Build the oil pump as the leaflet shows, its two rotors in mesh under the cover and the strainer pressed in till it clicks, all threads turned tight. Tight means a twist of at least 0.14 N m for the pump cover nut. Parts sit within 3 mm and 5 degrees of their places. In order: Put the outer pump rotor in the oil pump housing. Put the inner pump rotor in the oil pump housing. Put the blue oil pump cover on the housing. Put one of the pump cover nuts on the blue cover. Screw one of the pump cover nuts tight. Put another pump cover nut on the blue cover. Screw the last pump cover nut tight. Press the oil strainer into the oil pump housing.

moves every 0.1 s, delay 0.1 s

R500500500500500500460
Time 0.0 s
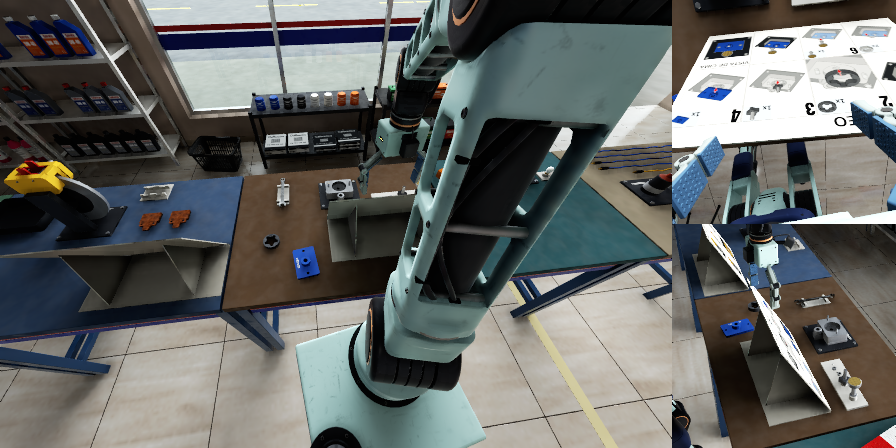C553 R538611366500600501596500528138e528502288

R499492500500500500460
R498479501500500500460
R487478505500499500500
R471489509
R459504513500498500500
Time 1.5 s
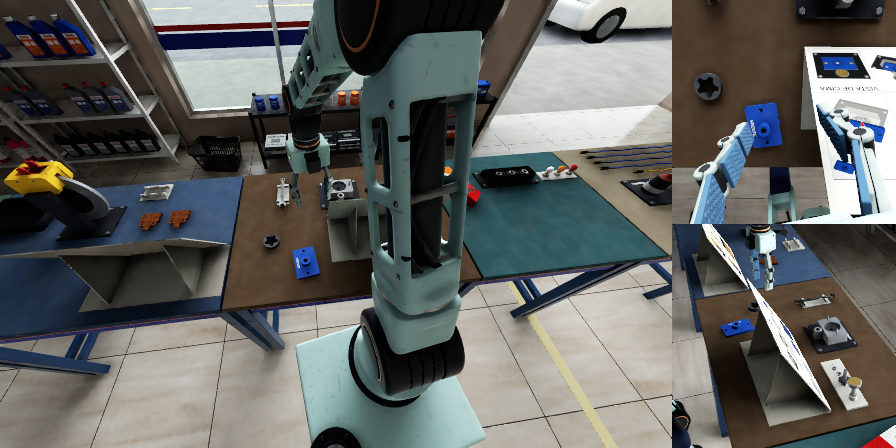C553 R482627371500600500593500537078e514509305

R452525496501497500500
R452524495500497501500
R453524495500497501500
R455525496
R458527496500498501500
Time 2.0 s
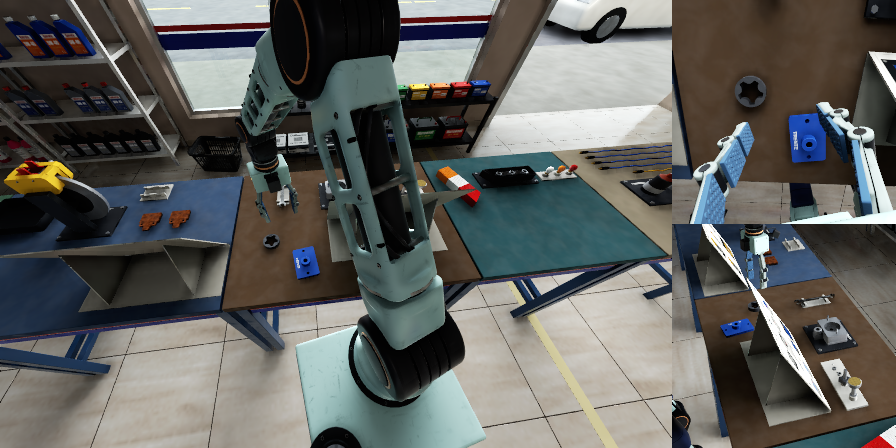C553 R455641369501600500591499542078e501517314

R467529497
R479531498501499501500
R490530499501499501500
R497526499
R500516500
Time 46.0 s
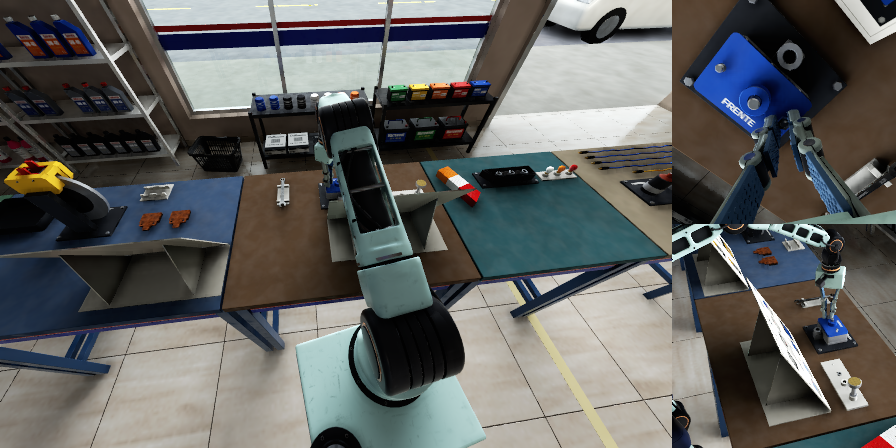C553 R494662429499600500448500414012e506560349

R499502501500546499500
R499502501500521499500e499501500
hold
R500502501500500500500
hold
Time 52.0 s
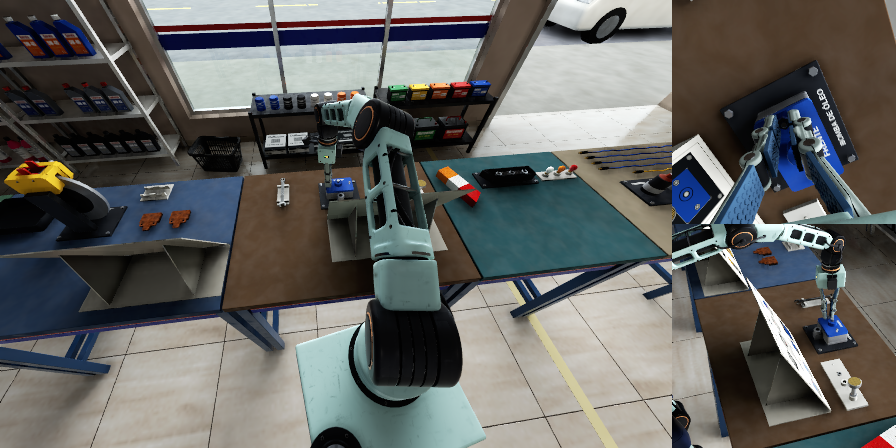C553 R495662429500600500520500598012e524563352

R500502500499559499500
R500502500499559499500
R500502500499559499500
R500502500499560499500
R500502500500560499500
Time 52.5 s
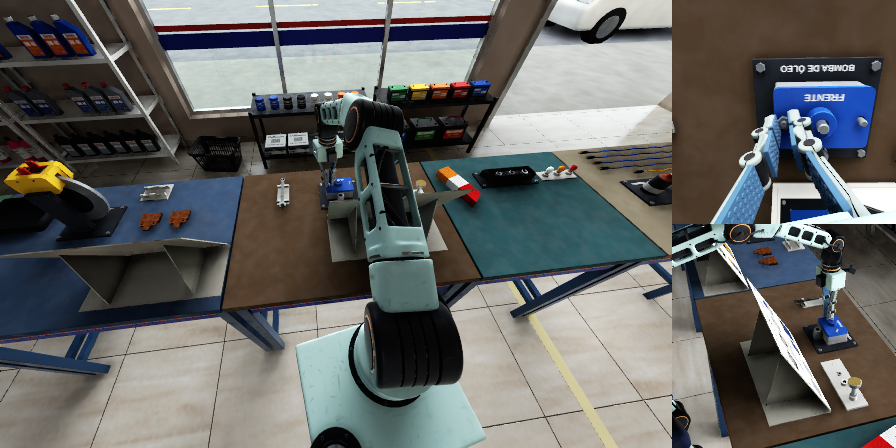C553 R495662429500600500597501525012e519561351

R500502500500559499500
R500502500499558499500
R499502500499559499500
R499502500500559499500
R499502500500559499500e491499498
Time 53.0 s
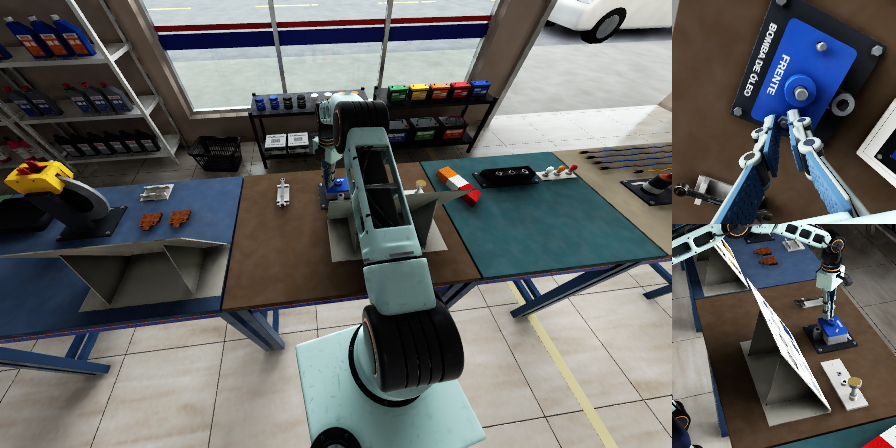C553 R494662429499600500564500424012e513560350

R500502500499559499500
R500502500499559499500
R499503500500558499500
R499503500500559499500
R499503500499559499500
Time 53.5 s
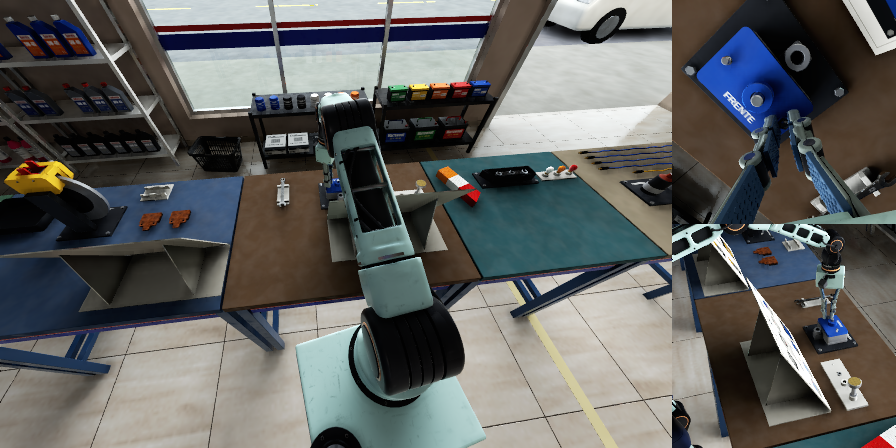C553 R494662430499600500459500409012e507560349

R500503501499559499500
R500503501500546499500
R499503501500522499500
hold
hold
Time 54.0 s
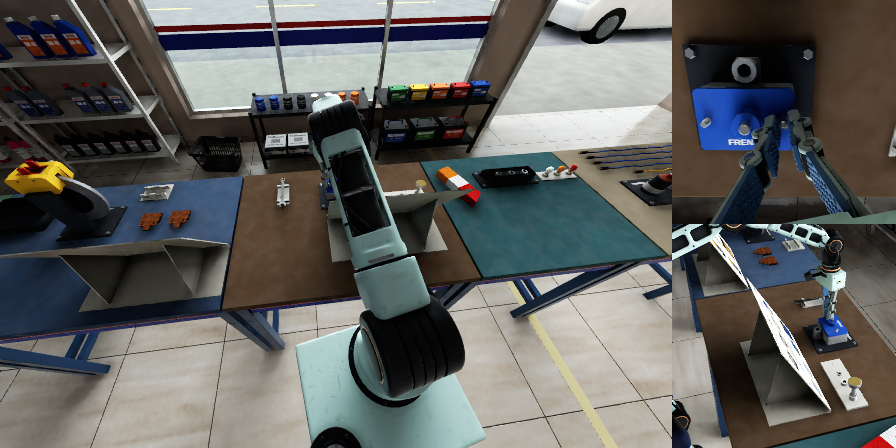C553 R494662430500600500407500462012e502561348

R500502501500500500510
R500502501500500500507
hold
R499501500
R499501500500495500500
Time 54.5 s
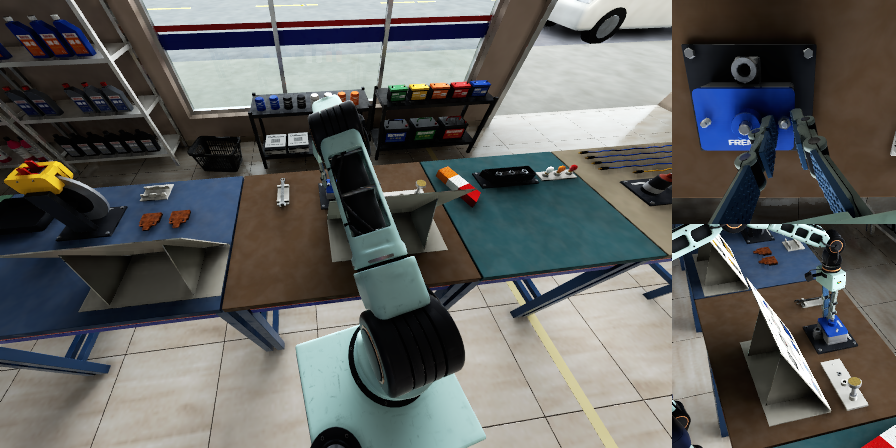C553 R494662430500600500407500462019e502562348

R499499500500474500500
R499497500500453501500
R501495500500443501500
R501496500501441501500
R500498499500441501500e514496502
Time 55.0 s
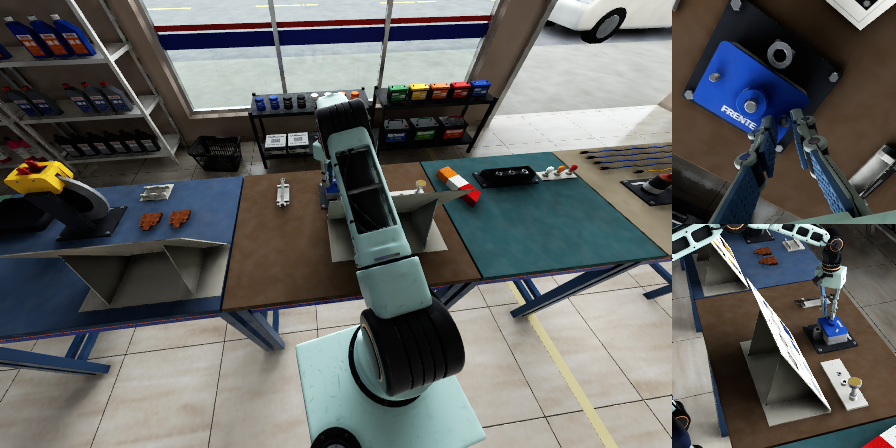C553 R494661430500600500455500411019e505560349

R500500499500441500500
R501500500500442501500
R500500500500441501500
R500500500500441501500
R500500500500442501500
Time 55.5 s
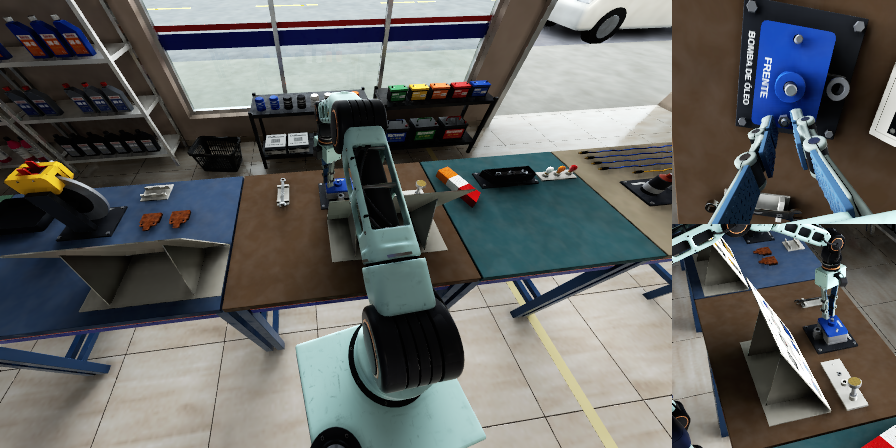C553 R494661429500600500561500421019e512559350

R500500500500442501500
R500500500501440501500
R500500500501440501500
R500499500500441500500
R500500500500441500500
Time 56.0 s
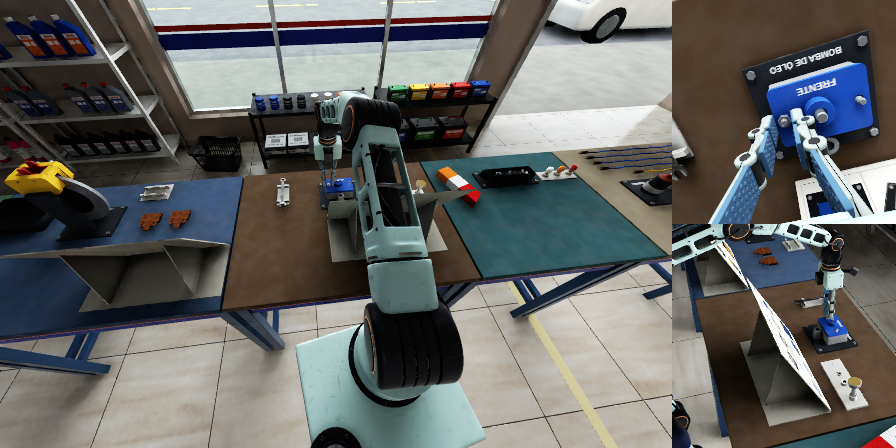C553 R494661429500600500598500520019e517560350

R500501500500442501500
R500500499500441501500e513504501
R500499500501441500500
R500500500501441500500
R500500500500442501500
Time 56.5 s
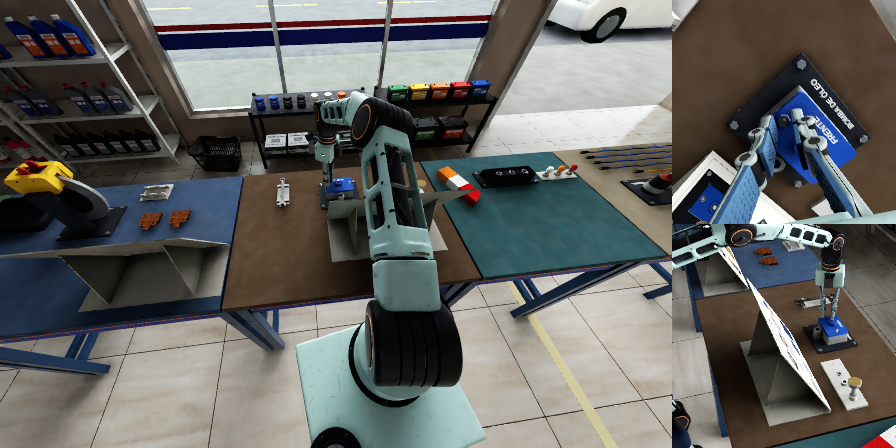C553 R495661429500600500524500597019e523561351

R501500500500442501500
R500500500501442501500
R500500500501441500500
R500500500501440500500
R500501500500442501500e511509502
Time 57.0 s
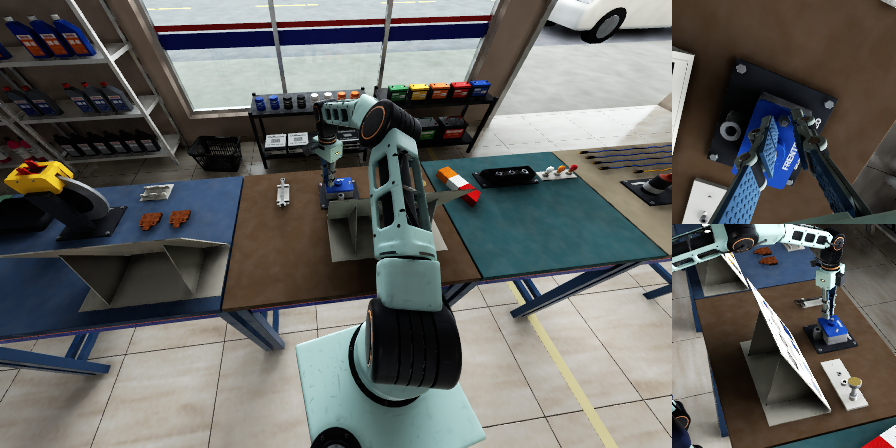C553 R495661429500600500423500564019e528564352

R500502500500441501500
R501504501501441500500
R500504500501445500500
R499503500500466500500
R500501500
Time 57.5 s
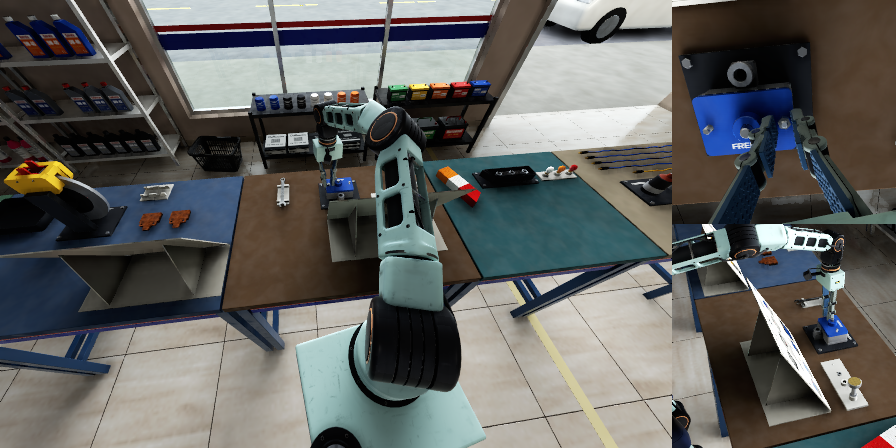C553 R495662429500600500406500466019e532568353

hold
hold
R500500500500500500481
hold
hold
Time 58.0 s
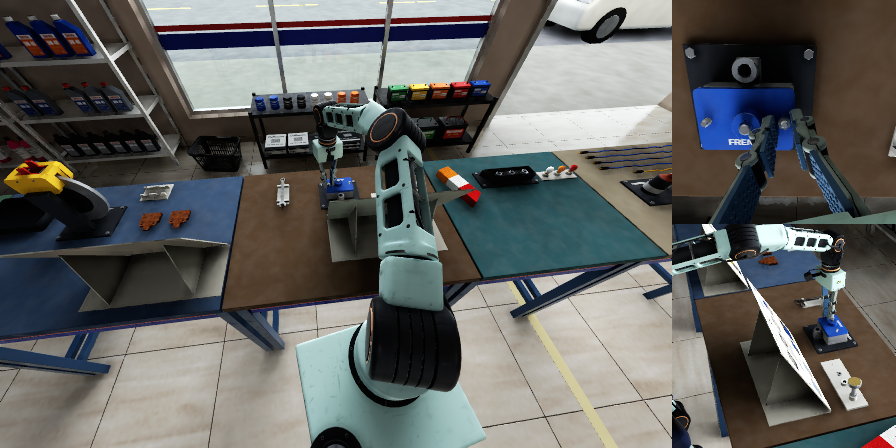C553 R495662429500600500408500462014e532568353

hold
hold
hold
R500500500500504500500
R500500500500524500500
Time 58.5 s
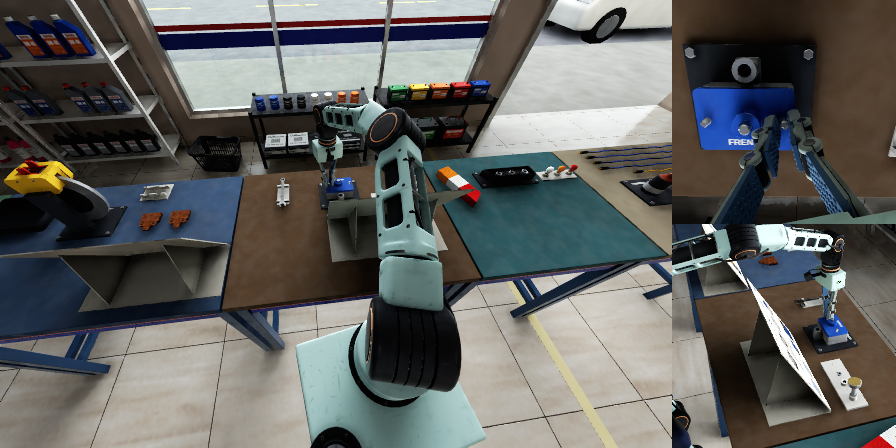C553 R495662429500600500407500463012e532568353

R500500500500546500500
R500500500500556500500
R500500500499557500500
R500501500499556499500e494498499
R500501500499557499500
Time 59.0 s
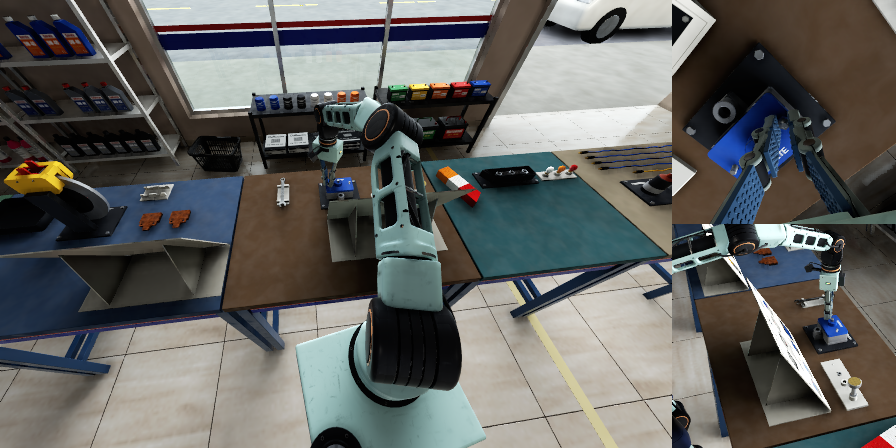C553 R495662429500600500419500558012e529565353

R500501500499557499500
R500501500499556499500
R500501500499557499500
R500501500499557499500
R500501500499557499500
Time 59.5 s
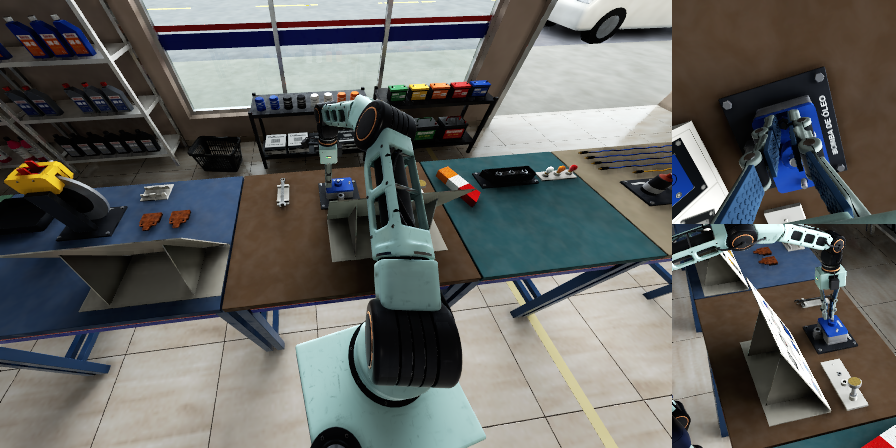C553 R495662429499600500503500600012e525563352

R500501500499557499500
R500501500499557499500
R500501500499556499500e492499499
R500502500500557499500
R500502500500557499500
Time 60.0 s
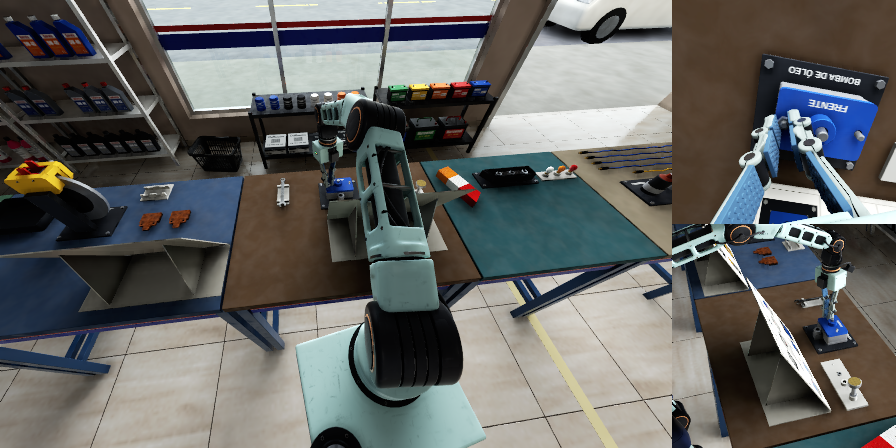C553 R495662429500600500590500544012e520561351

R500502500499557499500
R499502500499557499500
R499502500499557499500
R499502500500557499500
R499502500500556499500
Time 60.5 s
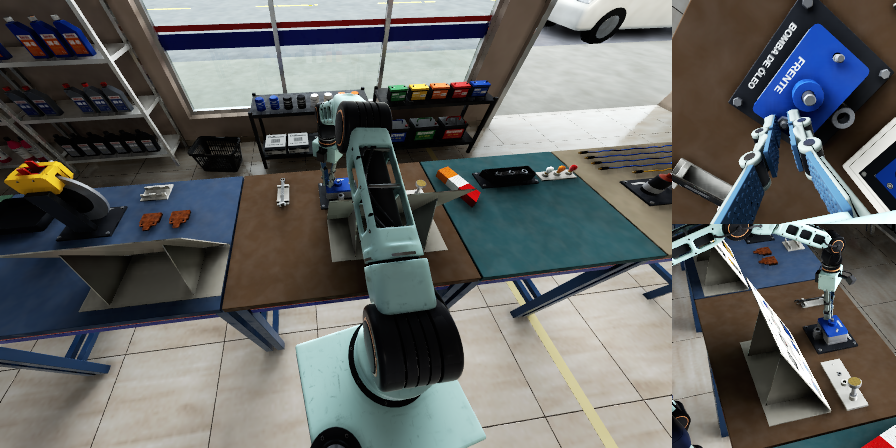C553 R494662430500600500581500441012e514560350

R500502500500557499500
R499502500499557499500e492502499
R499502500499557499500
R499502500500557499500
R499502500500558499500
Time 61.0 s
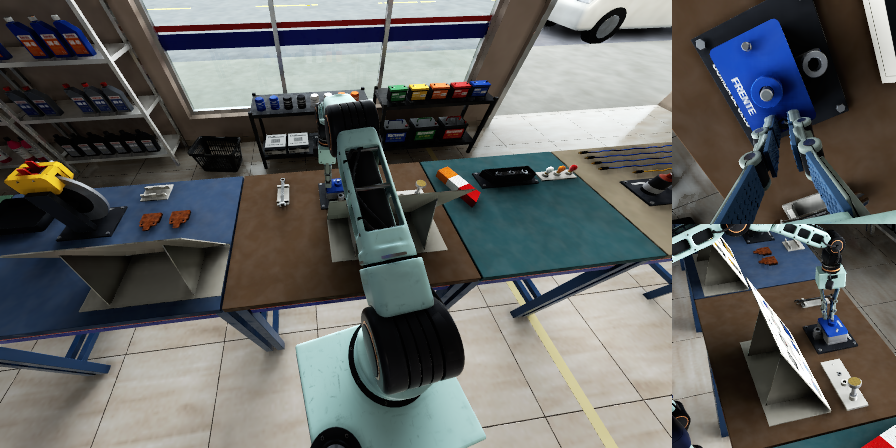C553 R494662429500600500484500401012e509560350

R499502501500556499500
R499502501500554499500
R499502501500545499500
R499502501500536499500
R500503501500531499500
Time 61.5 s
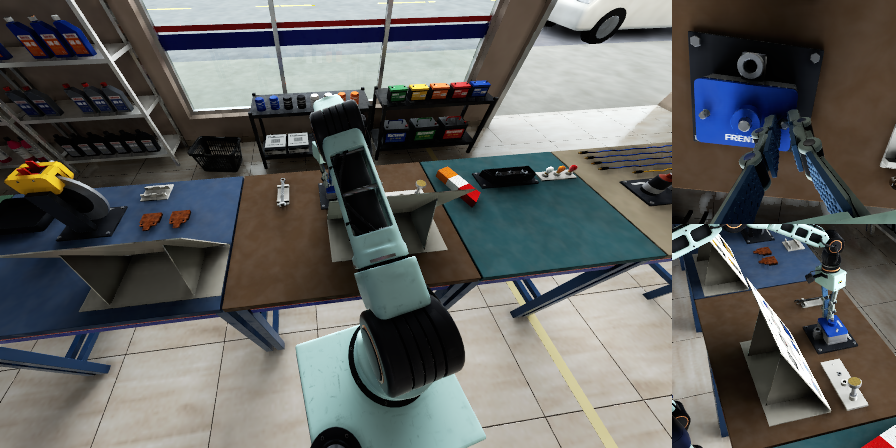C553 R494662429500600500410500457012e503561349

R500504500500528500500e486506498
R501504500500522500500e475512496
R502504500500517499500e467520495
R503504500499516498500e465529493
R502503501500513498500e470530494
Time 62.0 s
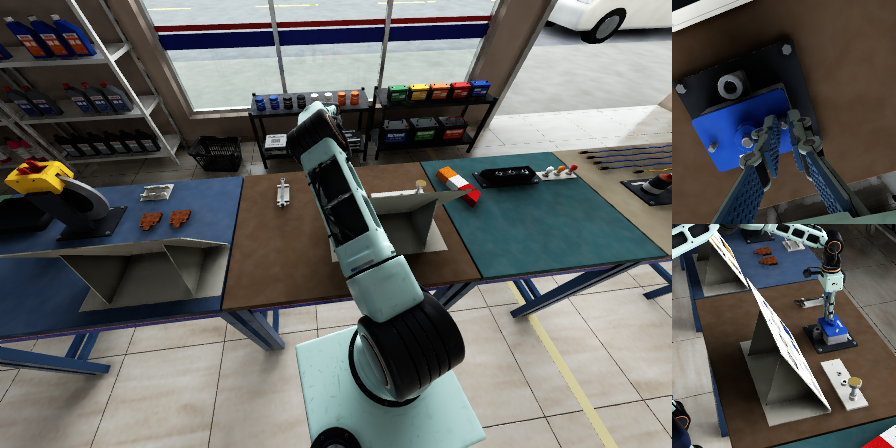C553 R494662429498600500400498498012e493565347

R501502502
hold
hold
R502502501501501500510
R502502501501501500507
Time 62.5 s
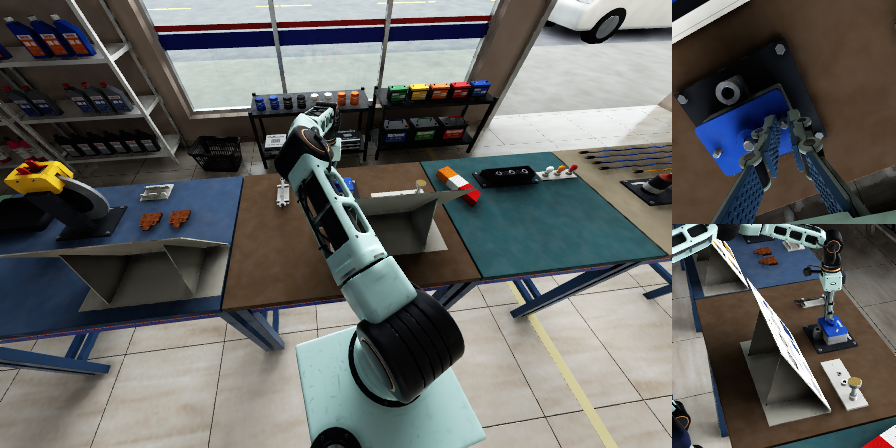C553 R494662429500600500400500506013e486573345

hold
hold
R501497501
R501485501499498500500
R504474500500492500500e500489498
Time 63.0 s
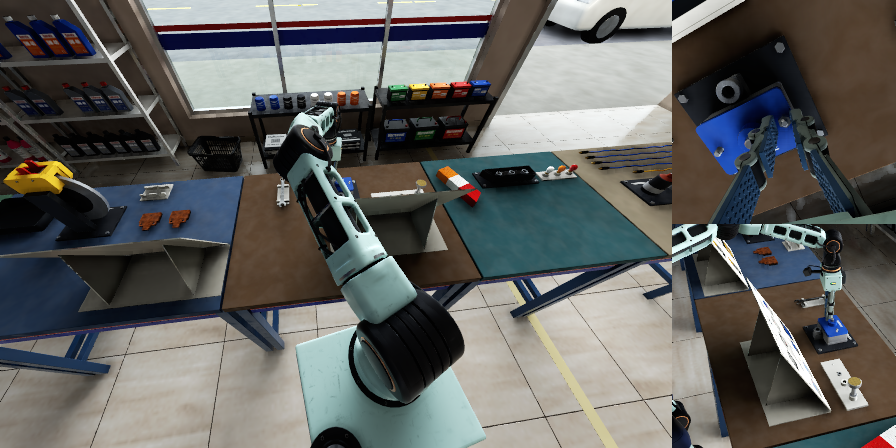C553 R494661430500600500400500507020e486572345

R511472498500479500500
R516479497500468500500
R520490498500461500500
R522499498499457500500
R522503498499456500500
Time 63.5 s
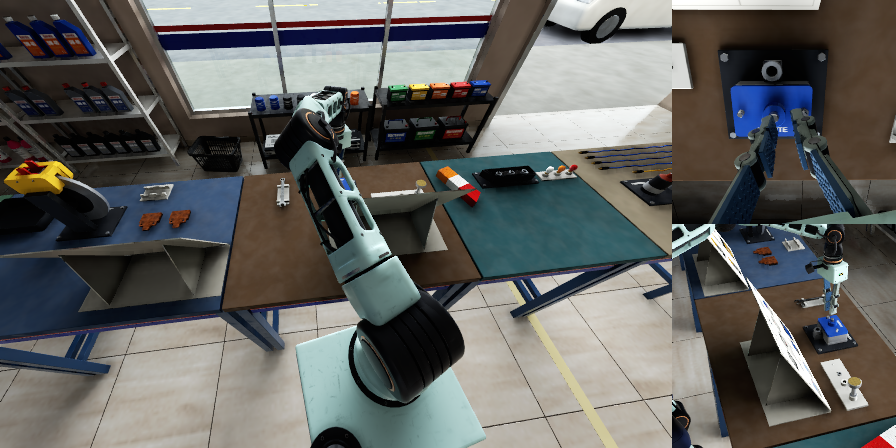C553 R502651429500600500411500455020e488564344

R522503498500456500500
R522502497500456501500e510493501
R522501497500456501500
R523502498500455500500
R522503498500456500500
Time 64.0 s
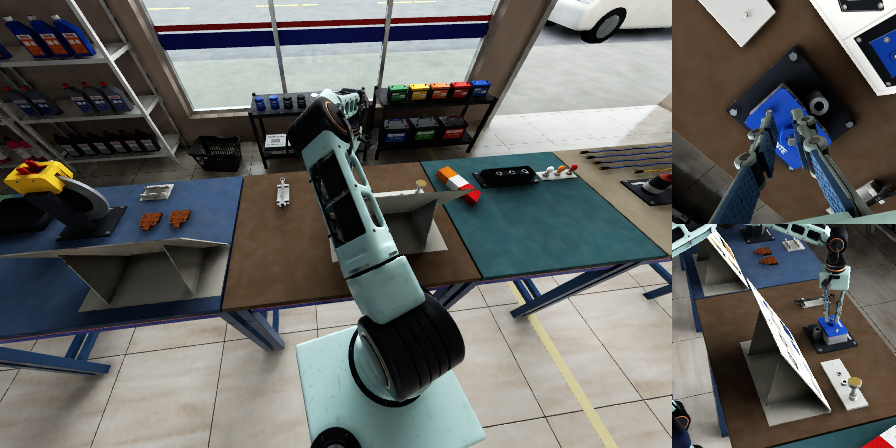C553 R514652427500600500474500403020e495560345

R522502498500455500500
R522502498500456501500
R522502497500456501500
R522502497500456500500
R522502498500456500500e515496502
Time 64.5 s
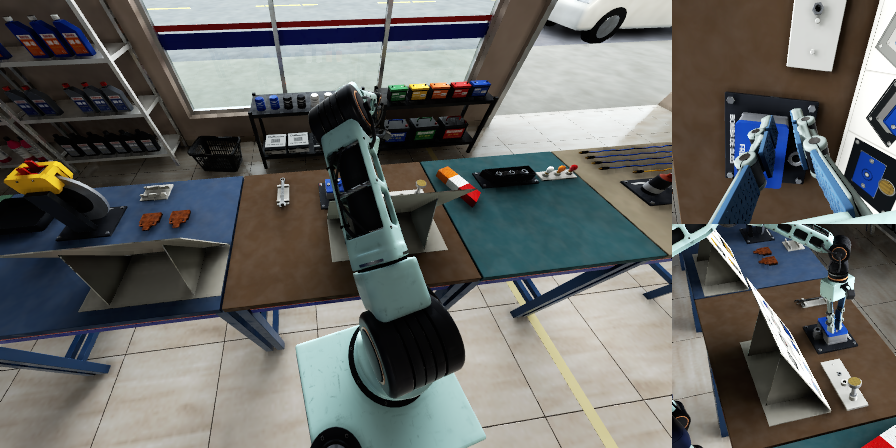C553 R527653426500600500555500417020e504555346

R522502498500456500500
R523502498500455501500
R522502497500456501500
R522502497500456500500
R522502498501455500500
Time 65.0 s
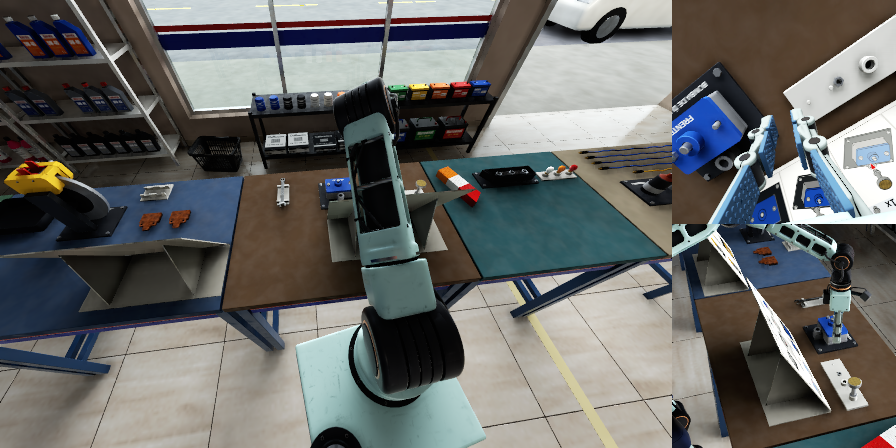C553 R539655425500600500599500486020e515553347

R522502498500456501500
R522502498500456501500e519500501
R522502498500456500500
R522502498501456500500
R521502498501456501500
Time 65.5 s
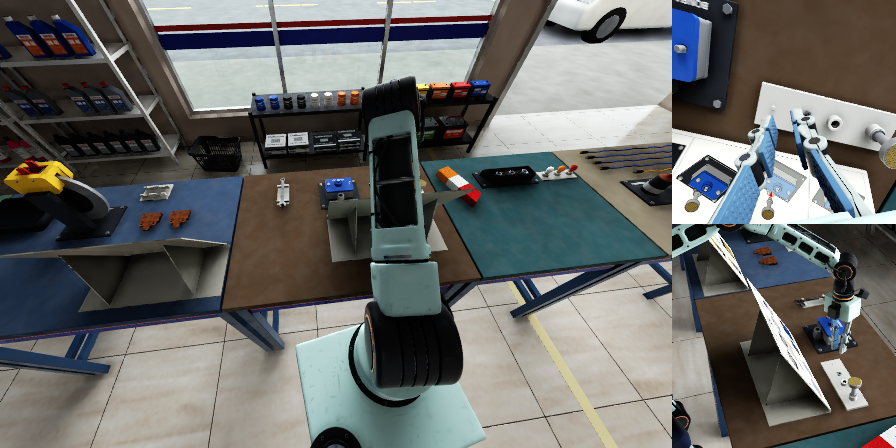C553 R551656423500600500576500565020e526551347

R521505497500458500500
R519513498500462500500
R515521499500470500500
R509524499500483500500
R503520499500493500500
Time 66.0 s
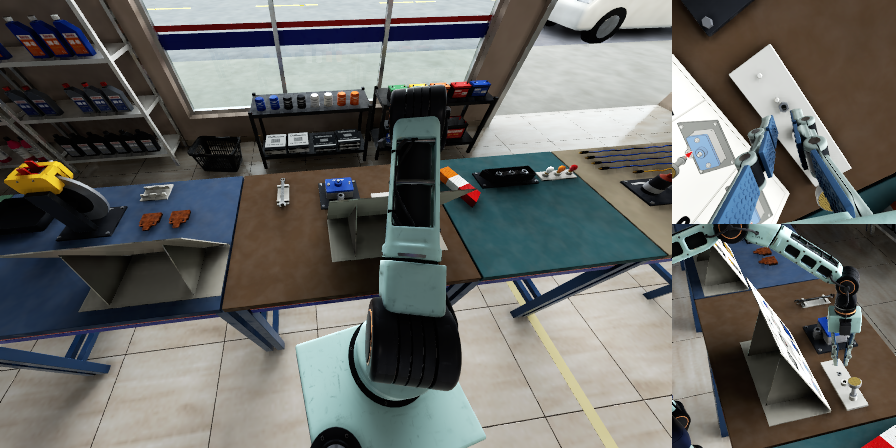C553 R561663422500600499518501598020e537553347

R500511500
R500503500501500500500
hold
hold
R499508501500500500503
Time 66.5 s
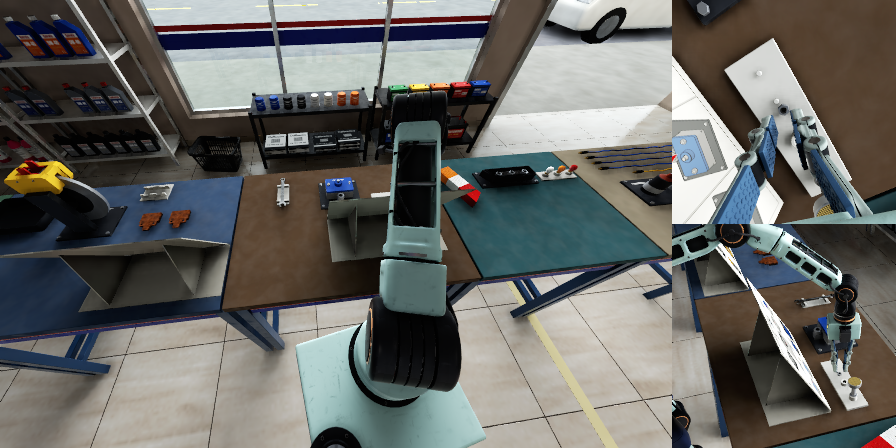C553 R562667422500600500515500599020e538556348

R498516501
R498518501
R499513500
R500507500
hold
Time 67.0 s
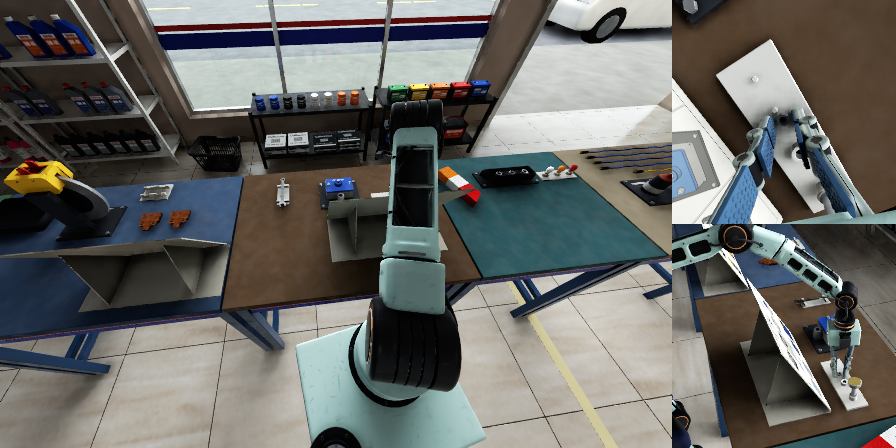C553 R561674422500600500515500599023e539560350

hold
R500501500500500500478
hold
hold
hold
hold
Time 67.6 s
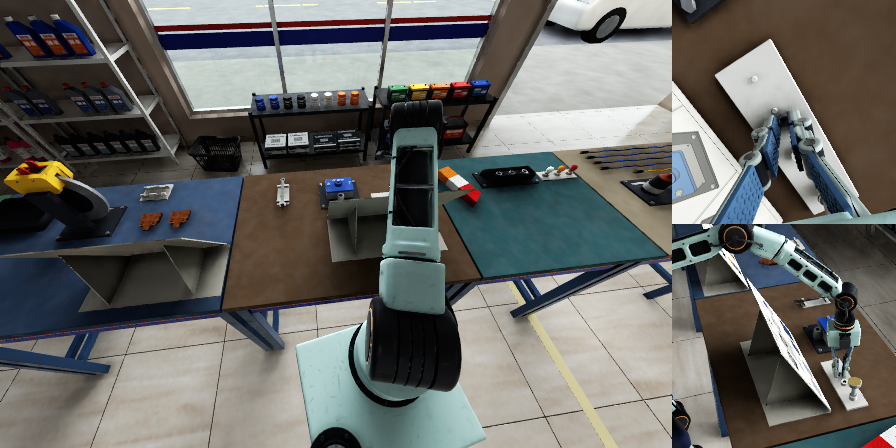C553 R561674422500600500515500599013e539560350

hold
R500498500500499500500
R499487500500498500500
R496475501500495500500
R486469503500483500500e491483495
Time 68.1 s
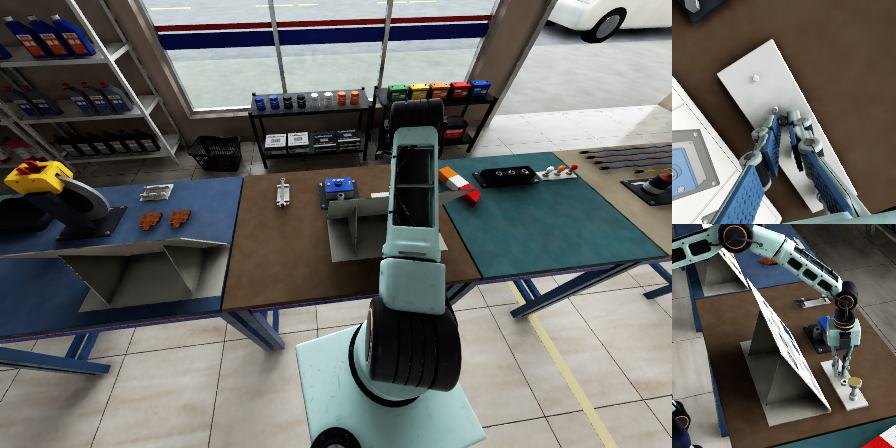C553 R561672422500600500513500599012e538559349

R475469506500469500500
R468477508500460500500
R465485508500456500500
R465489507500456500500
R465488507500456501500
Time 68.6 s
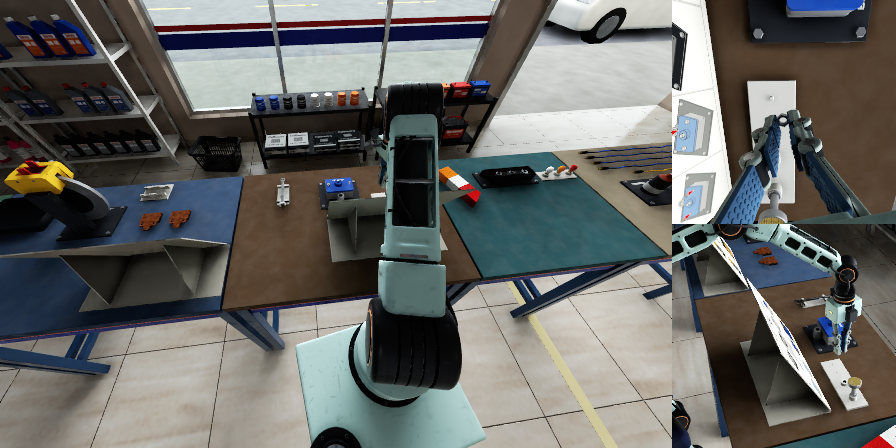C553 R548658426500600500456500590012e534552347

R465488508500456501500
R465489508500456501500
R469491507500461501500
R475492506500468501500
R477494504500471501500e500505502
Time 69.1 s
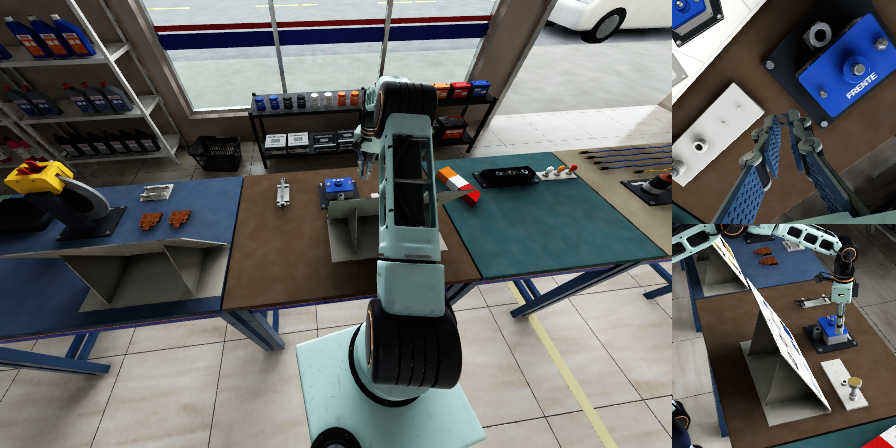C553 R529652430500600500405500530012e530552347

R480499503500475501500e514509503
R484504503500480500500e524516505
R486506504501482501500e529522507
R486507504501484501500e529528506
R491511504501490501500e520526505
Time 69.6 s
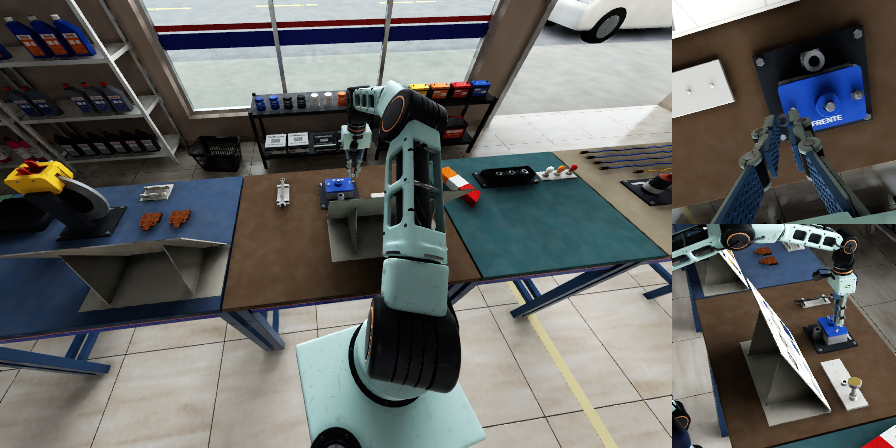C553 R519652431500600499401500485012e538559349

R496517502501495500500e510519504
R498513501e505511502
R499504500500499500500
hold
hold
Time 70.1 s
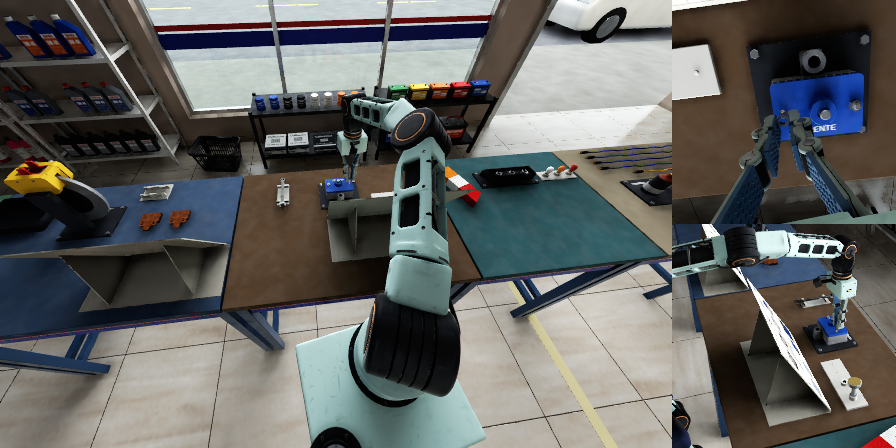C553 R517658432500600500403500475012e544568351

R500505500
R500509500
R500510501
R500508501
R500505500
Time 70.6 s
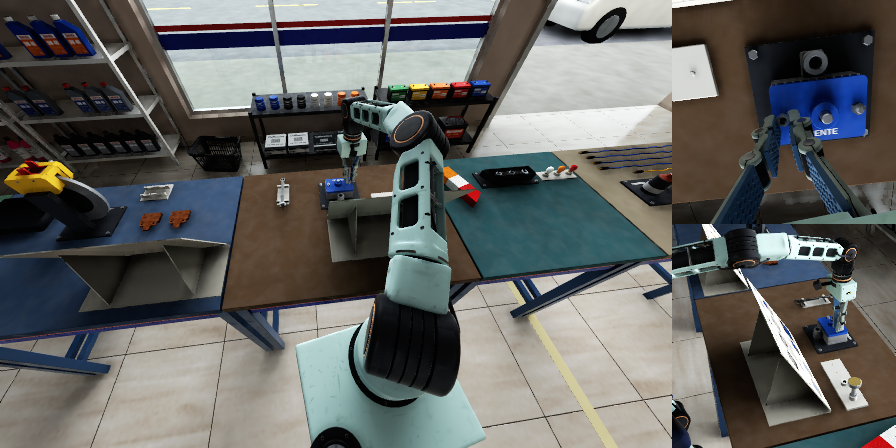C553 R517661432500600500403500474012e544570352

R500503500501504500500
R501503500500525500500
R501503500500547500500
R502503500499557500500
R502503499499559500500
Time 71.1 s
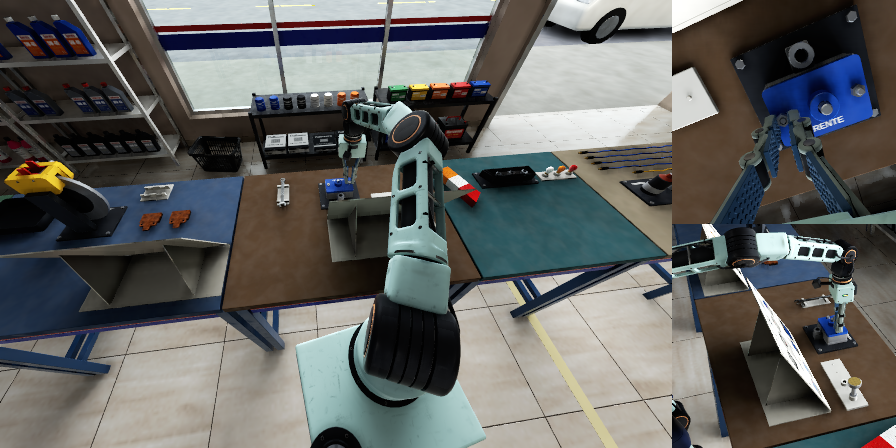C553 R517662433500600500401500511012e543569352

R501503499499559499500
R501503498499559499500e494496501
R501503498499559499500
R500503498499559499500
R500503498499560499500
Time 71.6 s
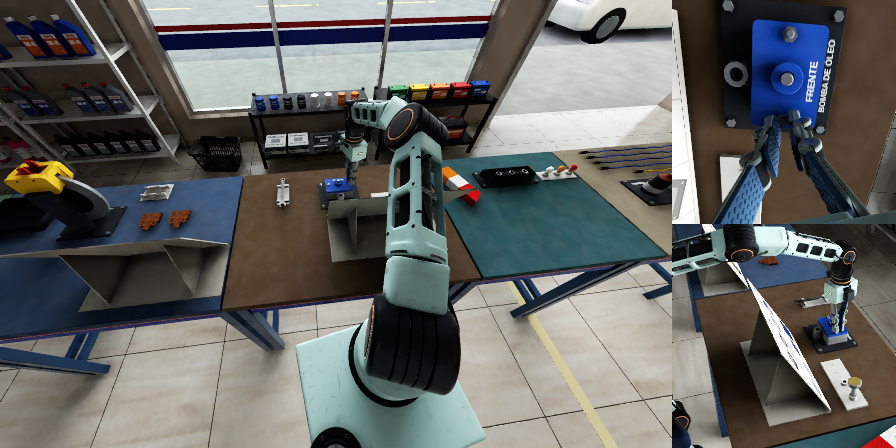C553 R518662432499600501466499594012e540565351

R499503498499560499500
R499503498499559499500
R499503498499559500500
R499503498499561500500e493497500
R499503499499560500500
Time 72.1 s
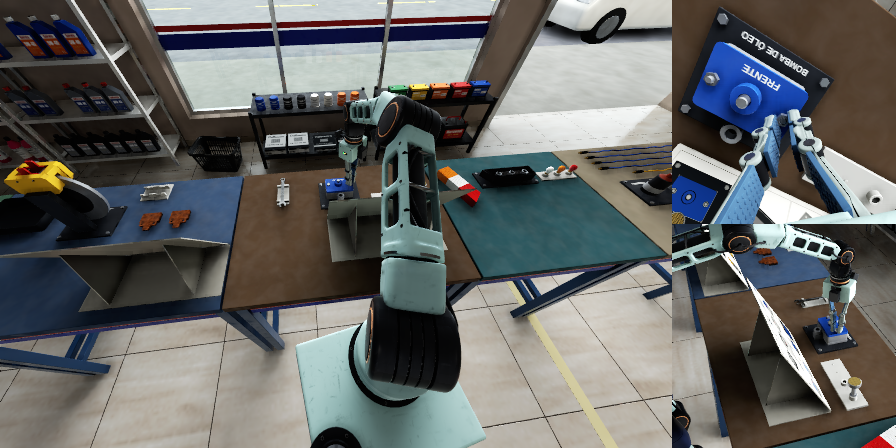C553 R517662431500600501570500572012e535560351

R499503499499560500500
R498504500499560499500
R499504500499560499500
R499504500499559500500
R500504501499560500500
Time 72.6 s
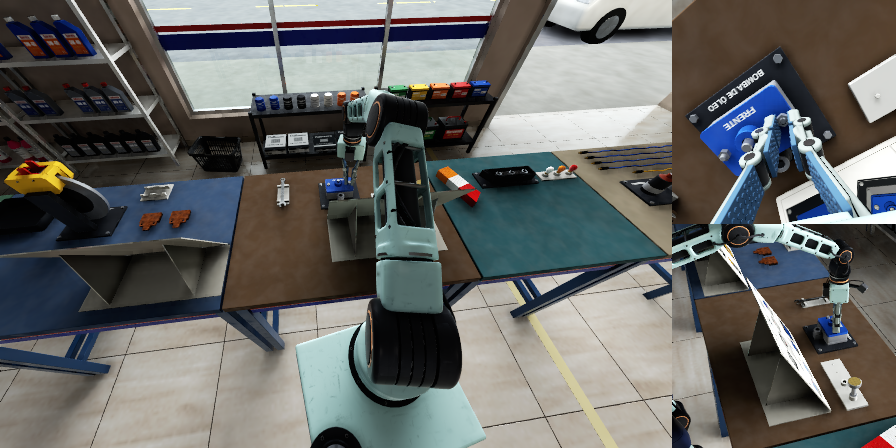C553 R516661431500600501595500468012e528559351

R500504501499561499500
R501504501499559499500
R501504501499560499500e491503501
R502504501499560499500
R502504501499560499500
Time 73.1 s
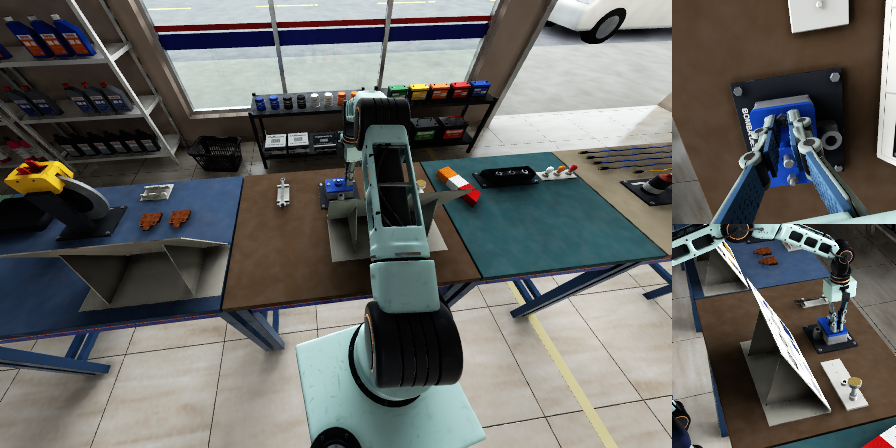C553 R516662432500600500512500401012e522559351

R503504501499560499500
R503504501499559499500
R504504500499560499500
R504504500499556498500
R503504499499534498500
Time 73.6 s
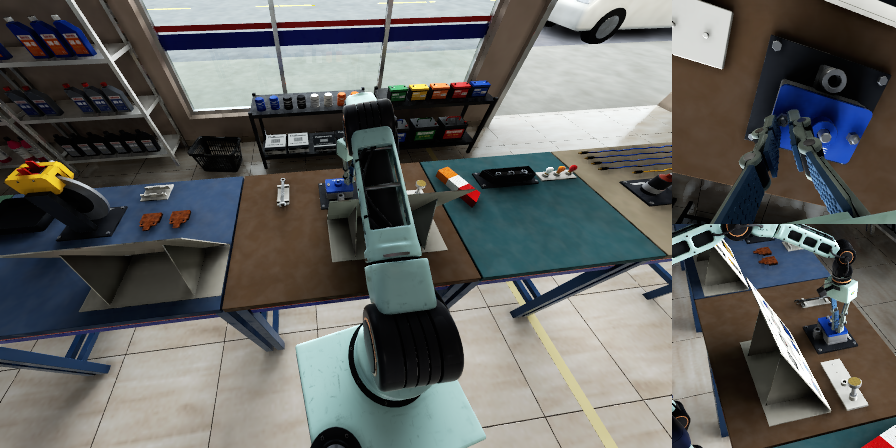C553 R516662433499600500416499446012e517561351

R503504499500513499500
hold
hold
R502504499499500499510
hold
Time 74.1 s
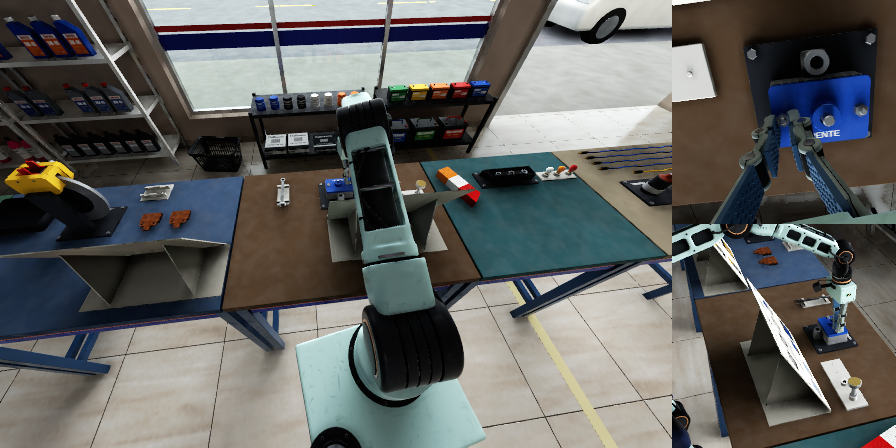C553 R516662433499600501403500474012e515561351

hold
hold
hold
R498500499
R498498498500496500500
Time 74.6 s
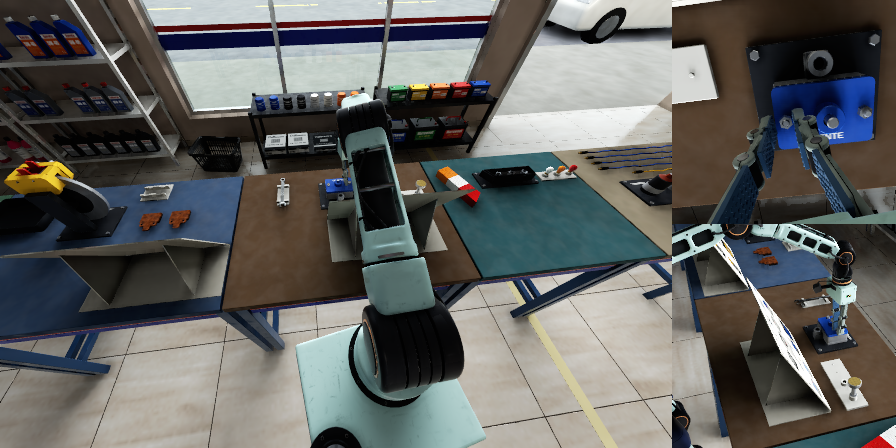C553 R516663433500600500403500474022e515562351

R498497498500475500500
R499495499500453501500
R501496500500443501500
R501497500500441501500
R500498500500441501500e515498499
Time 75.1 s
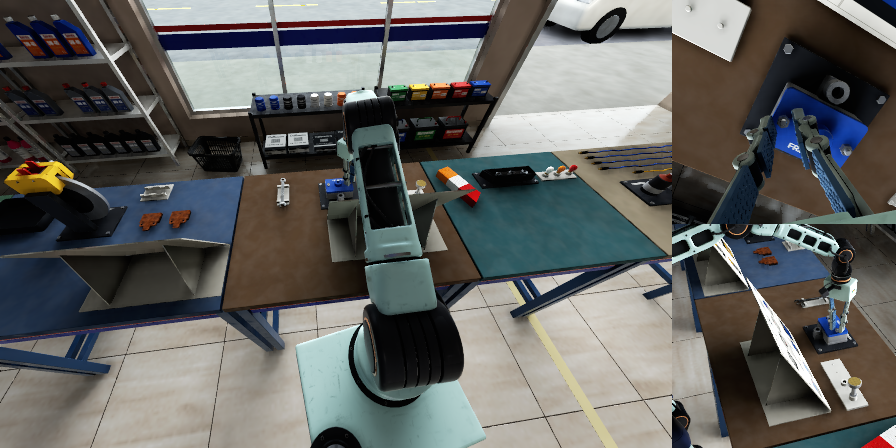C553 R516661432500600500443500418022e517559350

R500499500501441500500
R500499501501441501500
R500499500500442501500
R501500500500441500500
R500501500500442500500
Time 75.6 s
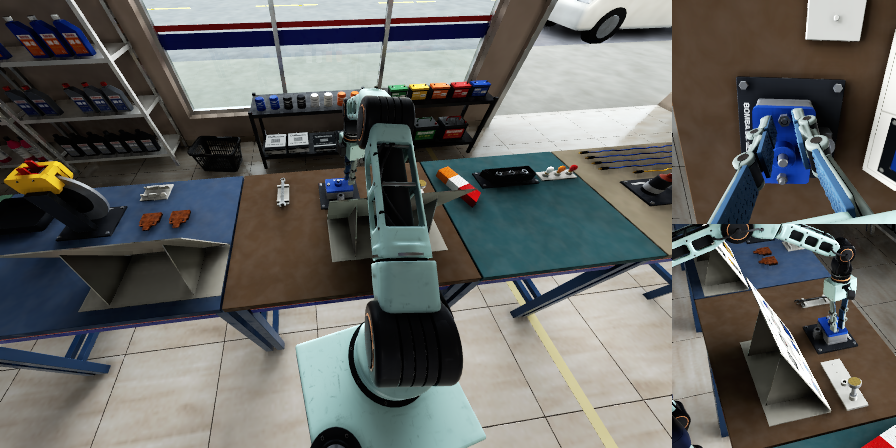C553 R516660432500600500550500413022e524558350

R500500500500441501500
R500500500500441501500
R500500500500442501500
R499500500500441500500
R500500500501441500500e513503501
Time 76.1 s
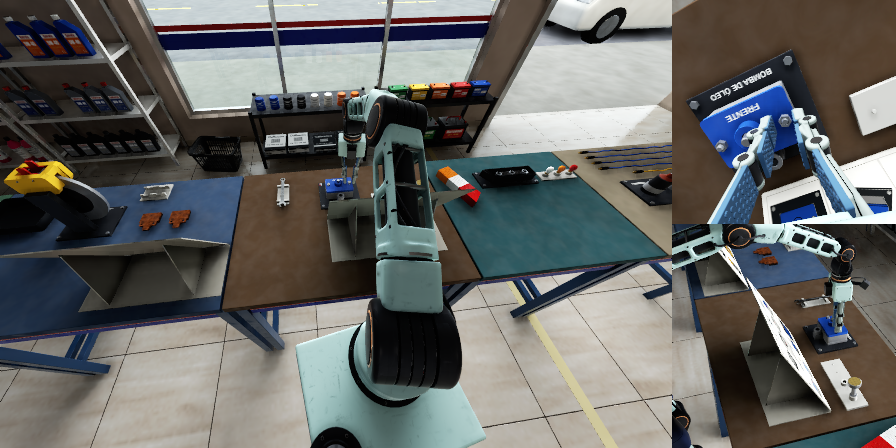C553 R516660432500600500600500507022e529560351

R500500499500441501500
R501500500500441501500
R500500501501442500500
R500500500501441500500
R500500500500441501500
